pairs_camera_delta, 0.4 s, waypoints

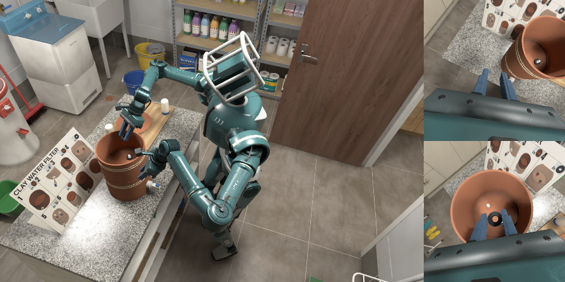R -401 -24 1328, -47 83 30, -69 -56 46, 30. L -281 132 1176, -62 52 59, 5 -73 68, 26. Base. Camera 2116, 5 -68 -73

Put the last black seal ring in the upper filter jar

R: position x=-25 y=+111 z=+31 rotation rx=+0.1 ry=-2.3 rz=-3.0 grip=-10 | L: position x=+0 y=+0 z=+0 rotation rx=+0.1 ry=+0.0 rz=+0.0 | base forward=+0 left=+0 turn_left=+0.0
